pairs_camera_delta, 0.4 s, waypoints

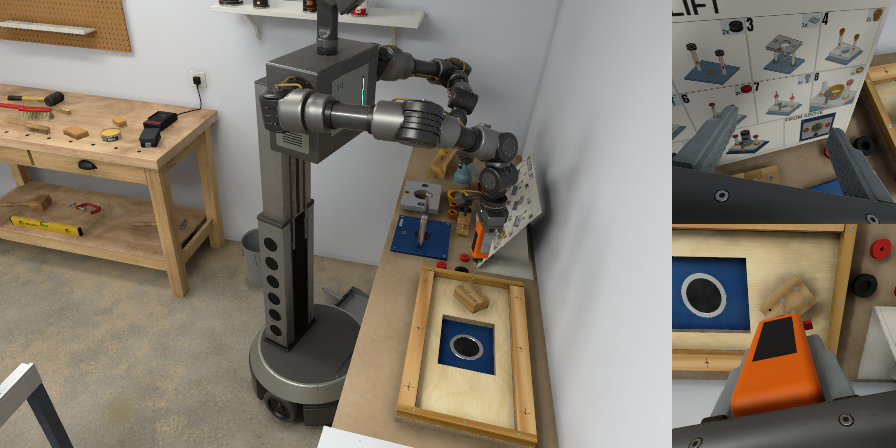R 410 53 1379, -3 83 56, 0 -56 83, 42. L 513 -171 1693, 53 85 4, -63 42 -65, 80. Base. Camera 1064, 2 -82 -56

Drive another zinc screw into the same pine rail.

R: position x=-1 y=+1 z=-1 rotation rx=-0.1 ry=+0.2 rz=-0.2 grip=-10 | L: position x=-2 y=+0 z=-1 rotation rx=+0.0 ry=+0.1 rz=-0.1 | base forward=+0 left=+0 turn_left=+0.0
